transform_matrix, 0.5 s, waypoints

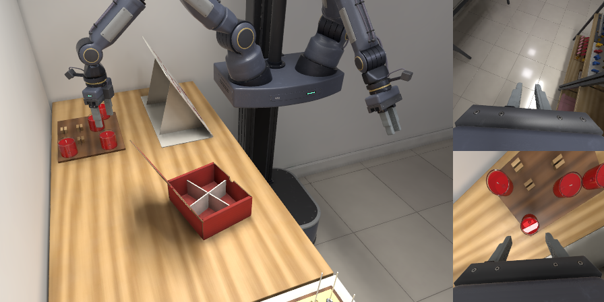R 134 -687 127, 1 1 -100, -89 46 0, 71. L 520 145 150, 54 21 -82, 35 -94 0, 26. Base. Camera 1248 -635 726, -77 26 -58, 32 95 0
right matrix: -0.463 -0.886 0.005 0.134 -0.886 0.463 0.008 -0.687 -0.010 -0.001 -1.000 0.127; gripper: 0.071
left matrix: 0.767 0.353 0.536 0.520 0.287 -0.936 0.206 0.145 0.574 -0.004 -0.819 0.150; gripper: 0.026
base: 0.000 0.000 0.000

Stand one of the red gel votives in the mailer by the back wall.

right matrix: -0.479 -0.878 0.001 0.128 -0.878 0.479 0.002 -0.690 -0.002 0.000 -1.000 0.114
left matrix: 0.767 0.353 0.536 0.520 0.287 -0.936 0.205 0.145 0.574 -0.003 -0.819 0.150
